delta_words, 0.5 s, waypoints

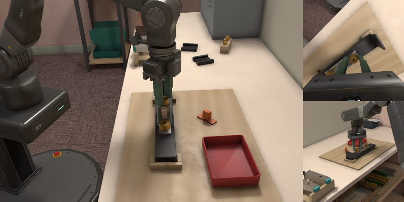R 10 409 667, 0 100 0, 57 0 82, 35. Camera 482, -3 53 85, 100 6 0

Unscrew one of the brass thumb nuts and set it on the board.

R up 2 cw 53
